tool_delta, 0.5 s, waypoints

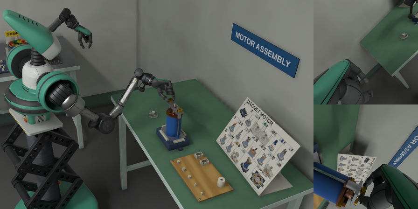R 105 931 1500, 38 33 -87, 92 0 40, 9, tips 15 30 124, 15 63 125, 7 45 63, -10 42 56, -22 41 51. L -402 822 1907, -1 100 0, -97 -1 -26, 8, tips 15 -31 124, 15 -63 126, 7 -44 74, -10 -40 66, -22 -39 59. Base. Camera 1161, 2 54 84, 100 -3 0

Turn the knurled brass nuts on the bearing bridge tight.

R500502500530500510491t507541479i509460478m500500500r500501499l500500500 L500499500501499500499t500500500i500501499m500500500r500500500l501501499 B499500500
